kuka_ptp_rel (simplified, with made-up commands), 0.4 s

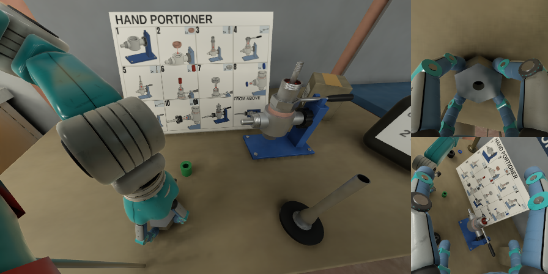R joints 65 56 -18 130 104 -70 112, 333 -82 1408, 17 83 -53, 94 -29 -16, 126, tips 0 -73 123, 72 0 123, 0 72 123, -72 0 123. L joints 43 43 -91 133 -140 85 115, 193 168 918, 0 0 -100, 98 22 0, 48, tips 0 30 123, 31 0 123, 0 -31 122, -30 0 123. Torso joints 629. Base. Head 30 43. Camera 148 41 1229, 63 36 -68, 50 -87 0

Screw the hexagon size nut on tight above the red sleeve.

R: PTP_REL {A1 -0.05, A2 0.02, A3 0.04, A4 0.01, A5 0.03, A6 0.00, A7 -0.04}
L: PTP_REL {A1 1.25, A2 -0.15, A3 2.45, A4 1.06, A5 2.98, A6 1.84, A7 1.75}
L: GRIP(32.1)
L: SET_thumb({thumb_x 0.0, thumb_y -1.6, thumb_z -1.4})
L: SET_index({index_x -2.8, index_y 0.0, index_z -2.4})
L: SET_middle({middle_x 0.0, middle_y 2.1, middle_z -2.4})
L: SET_ring({ring_x 2.8, ring_y 0.0, ring_z -2.5})
